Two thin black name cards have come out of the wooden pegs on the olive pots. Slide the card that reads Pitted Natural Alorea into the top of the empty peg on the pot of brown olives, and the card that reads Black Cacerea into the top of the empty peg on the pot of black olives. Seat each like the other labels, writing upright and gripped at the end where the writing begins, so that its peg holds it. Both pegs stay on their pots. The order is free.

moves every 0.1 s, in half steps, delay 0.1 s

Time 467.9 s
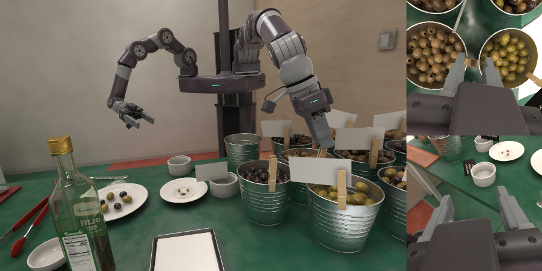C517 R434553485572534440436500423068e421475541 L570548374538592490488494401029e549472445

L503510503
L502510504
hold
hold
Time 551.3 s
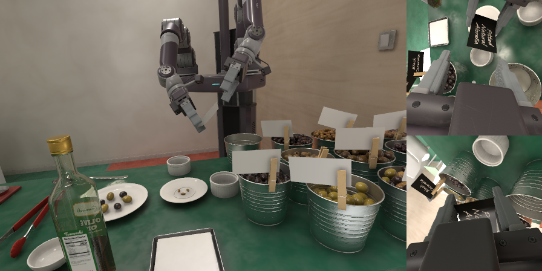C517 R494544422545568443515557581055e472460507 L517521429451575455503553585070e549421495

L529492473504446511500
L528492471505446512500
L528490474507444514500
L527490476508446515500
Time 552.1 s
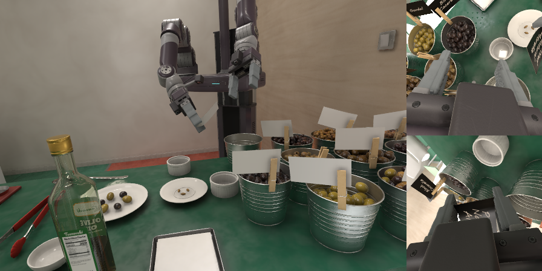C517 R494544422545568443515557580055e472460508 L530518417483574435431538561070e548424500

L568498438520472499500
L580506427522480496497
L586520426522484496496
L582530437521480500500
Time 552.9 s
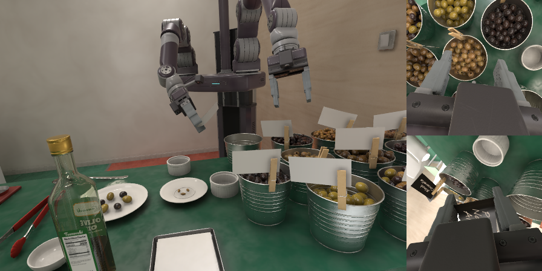C517 R494544422545568443515558580055e472460508 L558527392499590457407515534066e555432472

L548540460504468522497
L540550458502478515500
L523558464500490506497
L508554473
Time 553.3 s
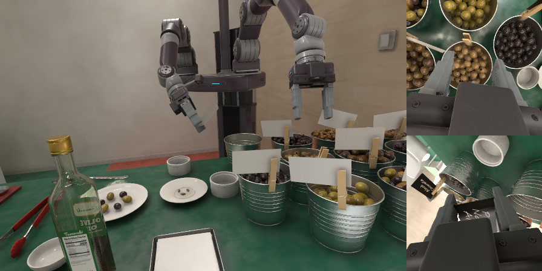C517 R494544422545568443515558580055e472460508 L568536383493592461401497511060e562443462

L500542482497500497497
L498524490
L500510500498502499497
hold
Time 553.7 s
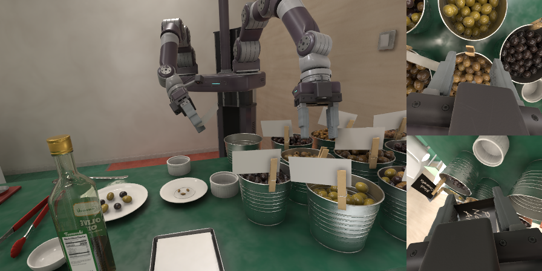C517 R494544422545568443515557580055e472460508 L568546378494591460401497510054e563452457

L500498503500500500497
hold
L500498503500500500497
R500498503
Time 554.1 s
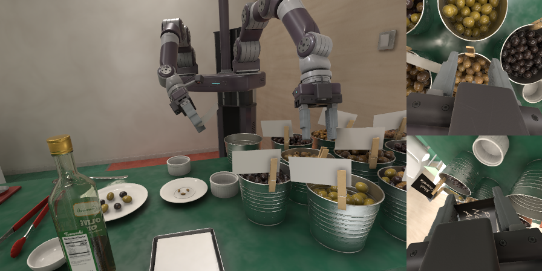C517 R494544422545568443515557580055e472460508 L568546378493591460401497510048e563452457

L500496503500500500497
hold
L500498503498500499497
L499498504
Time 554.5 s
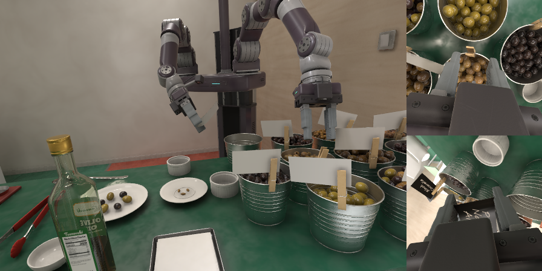C517 R494544422545568443515557580055e472460508 L569546378493592460401497510042e563452457

L499496504499500502497
L500496503
L500498503500500500497
hold
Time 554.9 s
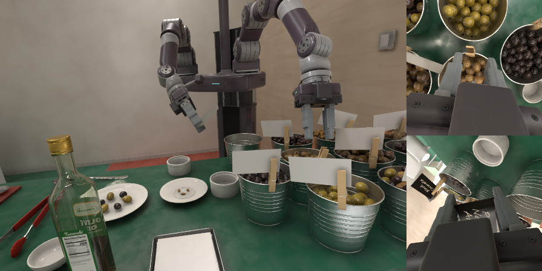C517 R494544422545568443515557580055e472460508 L569546378493591460401497510036e563452457

L499496502500500500497
L500496503
L500496503500500500497
hold
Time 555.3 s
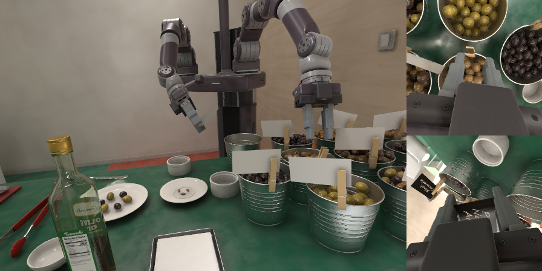C517 R494544422545568443515557580055e472460508 L568546378493591460401497510030e563452457

hold
hold
hold
hold
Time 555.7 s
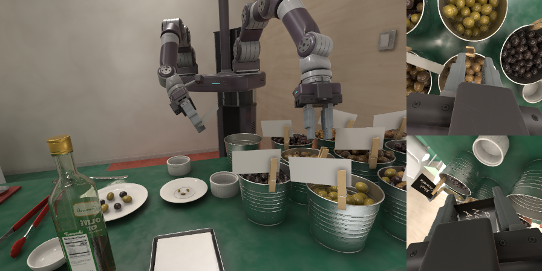C517 R494544422545568443515557580055e472460508 L568546378493591460401497510027e563452457

hold
hold
L506506500497500500500
L510516495494500500500
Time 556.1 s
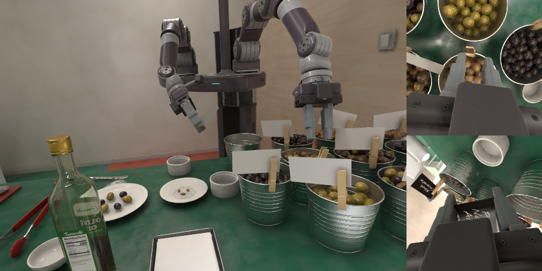C517 R494544422545568443515557580055e472460508 L568546378493591460401497510027e563452457

L507522492
L502522489497500500500
L498522490
L498520493
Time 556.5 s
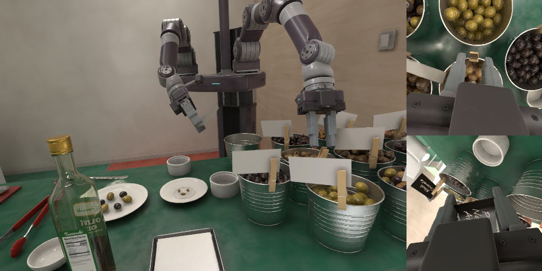C517 R494544422545568443515557580055e472460508 L570551376493590458401497510027e564457455

L500510497
L499502502
hold
hold
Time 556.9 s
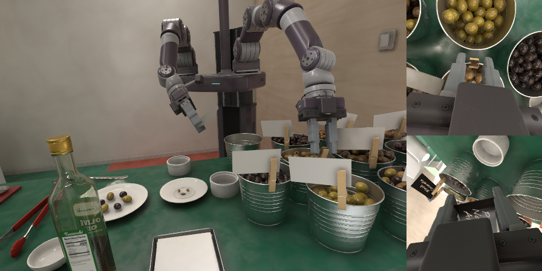C517 R494544422545568443515557580055e472460508 L570554374493590458401497510027e564460454

hold
hold
L500496503
hold
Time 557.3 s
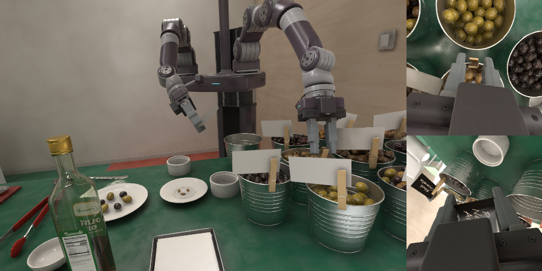C517 R494544422545568443515557580055e472460508 L570554374493590458401497510027e564460454

hold
hold
hold
hold
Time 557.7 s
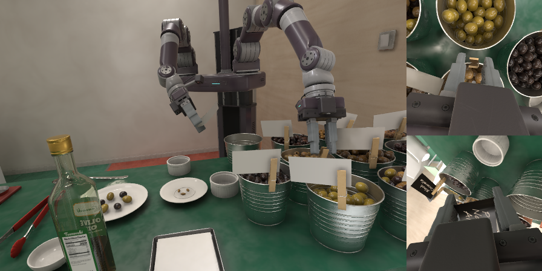C517 R494544422545568443515557580055e472460508 L570554374493590458401497510027e564460454

hold
hold
hold
L499496504499500502497
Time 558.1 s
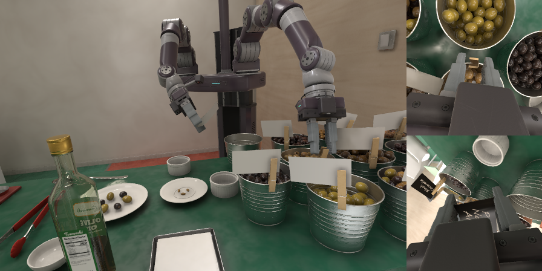C517 R494544422545568443515557580055e472460508 L570554374493590458401497510027e564460454

L499496504499500502496
L500496503500500500497
hold
L499498502500500500497
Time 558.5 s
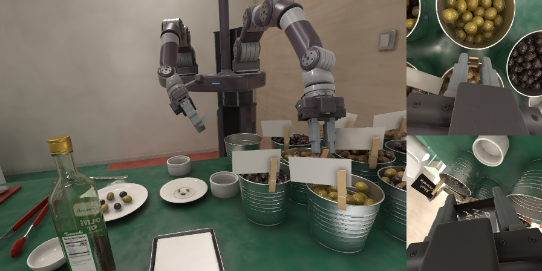C517 R494544422545568443515557580055e472460508 L570554374493590457401497510021e564460454

hold
L499496504500500500497
hold
L500498503500500500497
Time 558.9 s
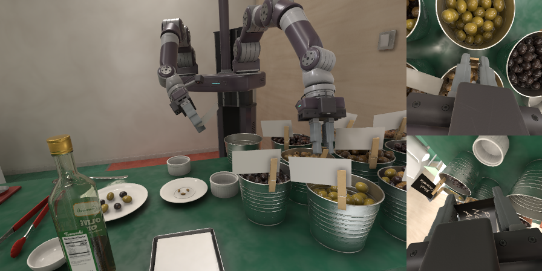C517 R494544422545568443515557580055e472460508 L570554374493590458401497510015e564460454

L500498503
hold
L500498503
L497498503
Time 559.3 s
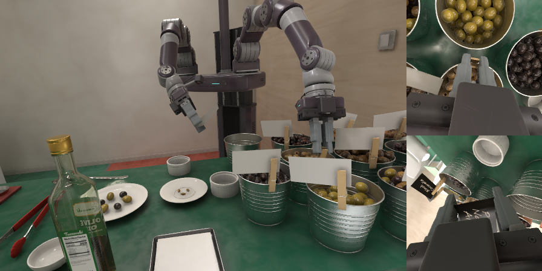C517 R494544422545568443515557580055e472460508 L569554374492590458401496510014e564460454

hold
L497498503498500499497
L497498503498500499496
L497498503500500500508
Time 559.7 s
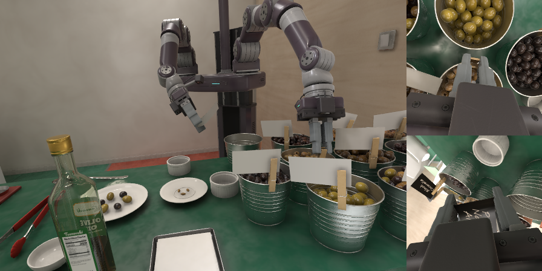C517 R494544422545568443515557580055e472460508 L569554374493590457401497510013e563460454

L497496503
L497496503
hold
L499498504
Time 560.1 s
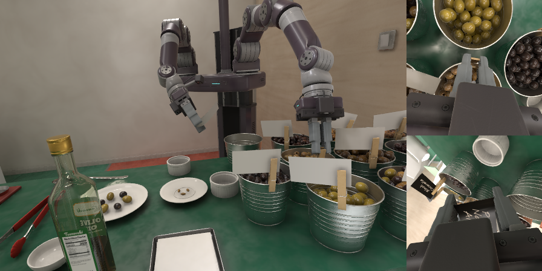C517 R494544422545568443515557580055e472460508 L568553374492590457401496510012e563460454

hold
hold
hold
hold
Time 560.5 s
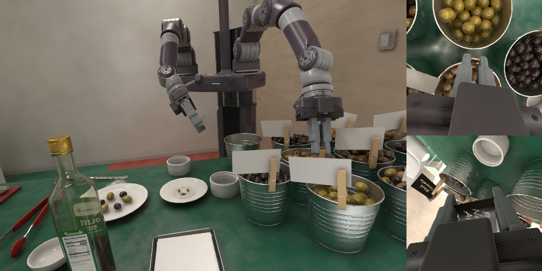C517 R494544422545568443515557580055e472460508 L568554374492590457401497510012e563460454

hold
hold
hold
hold
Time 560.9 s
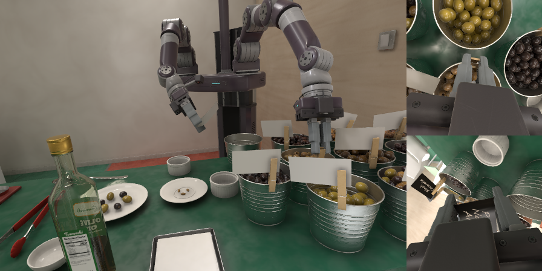C517 R494544422545568443515557580055e472460508 L568554374492590457401497510012e563460454

hold
hold
hold
hold
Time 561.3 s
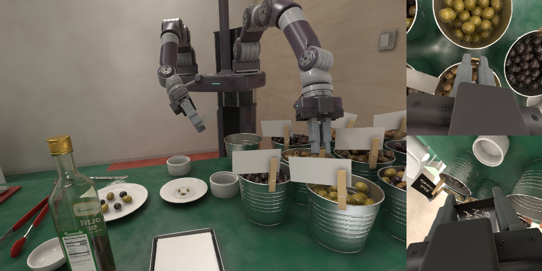C517 R494544422545568443515557580055e472460508 L568554374492590457401496510012e563460454

hold
hold
hold
hold
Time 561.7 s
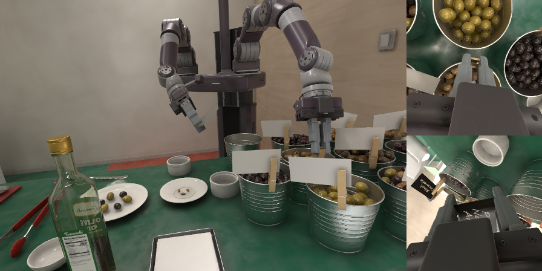C517 R494544422545568443515557580055e472460508 L568554374492590457401496510012e563460454

hold
hold
hold
hold
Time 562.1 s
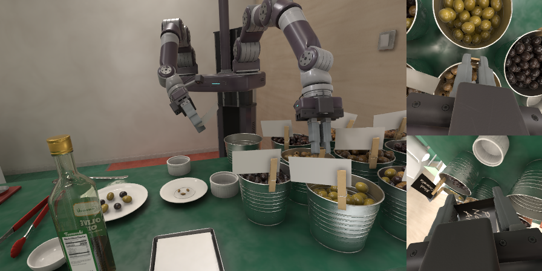C517 R494544422545568443515557580055e472460508 L568554374492590457401496510012e563460454

hold
hold
hold
hold
hold
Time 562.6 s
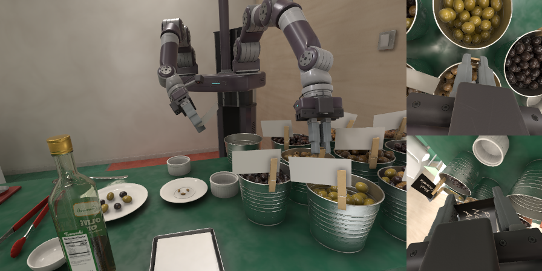C517 R494544422545568443515557580055e472460508 L568554374492590457401496510012e563460454

hold
hold
hold
hold
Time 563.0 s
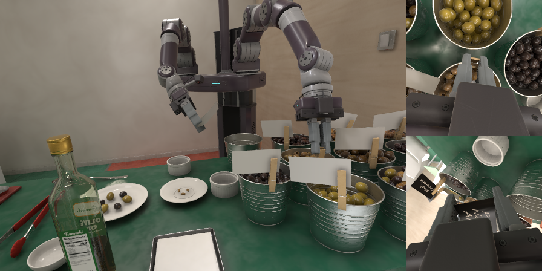C517 R494544422545568443515557580055e472460508 L568554374492590457401496510012e563460454

hold
hold
hold
hold
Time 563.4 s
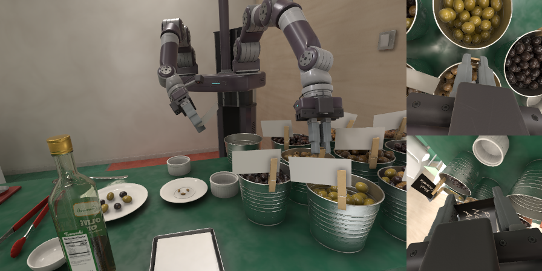C517 R494544422545568443515557580055e472460508 L568554374492590457401496510012e563460454

hold
hold
hold
hold
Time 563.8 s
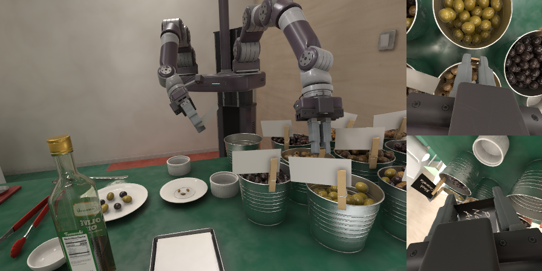C517 R494544422545568443515557580055e472460508 L568554374492590457401496510012e563460454

hold
hold
hold
hold
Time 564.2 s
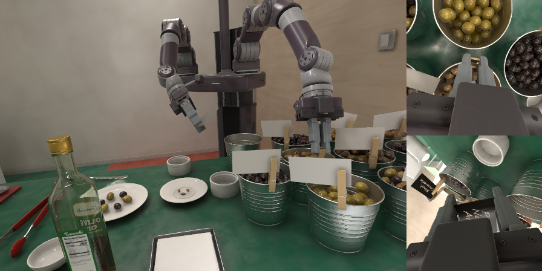C517 R494544422545568443515557580055e472460508 L568554374492590457401496510012e563460454

hold
hold
hold
hold
